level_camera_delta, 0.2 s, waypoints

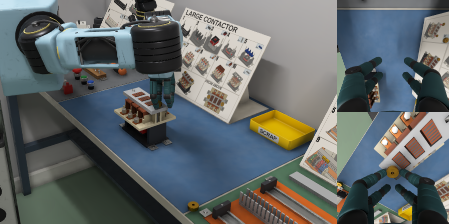R 2 541 1089, 9 100 -1, 16 0 99, 24, tips 19 -19 131, 19 22 132, -19 12 130, -19 -13 130. L -63 519 1369, 0 100 0, 81 0 59, 45, tips 19 31 131, 19 -30 131, -19 -30 131, -19 30 131. Base. Camera 681, 1 47 88, 100 -3 0

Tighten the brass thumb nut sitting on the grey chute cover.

R499502497499516500479t500522488i500463478m500473482r500527483 L500500500500500500499t500500500i500500500m500500500r500500500 B500500500
